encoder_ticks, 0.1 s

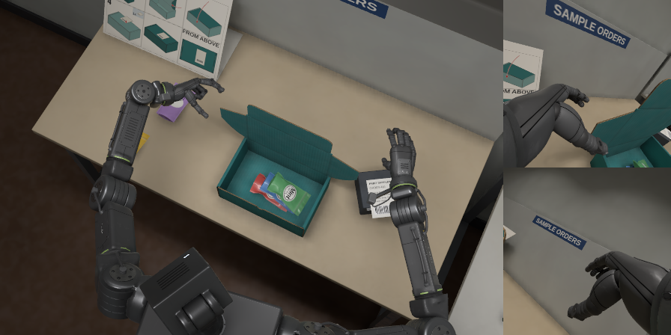R joints 33 58 -34 103 37 -21 40, 631 -268 325, 61 34 -72, 74 8 66, 66, tips 13 1 105, 17 79 106, 3 79 105, -10 79 102, -23 79 90. L joints 50 30 -25 47 101 -66 -6, 658 219 244, -15 -85 -50, -99 17 0, 74, tips 12 4 104, 20 -82 105, 5 -82 106, -8 -34 55, -18 -33 50. Torso joints 829. Base. Camera -64 -164 1927, 32 12 -94, 30 -95 -3
2425,2711,1660,3218,2464,1807,2507,66,13,1,105,17,79,106,3,79,105,-10,79,102,-23,79,90,2620,2392,1758,2587,3202,1299,1985,74,12,4,104,20,-82,105,5,-82,106,-8,-34,55,-18,-33,50,829,0,0,2048

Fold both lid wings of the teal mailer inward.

2458,2748,1596,3203,2604,1820,2540,59,13,4,105,17,80,105,3,76,105,-10,76,102,-23,79,90,2620,2392,1758,2588,3202,1299,1987,73,13,3,105,20,-82,106,5,-82,106,-8,-34,55,-17,-33,50,828,0,0,2048
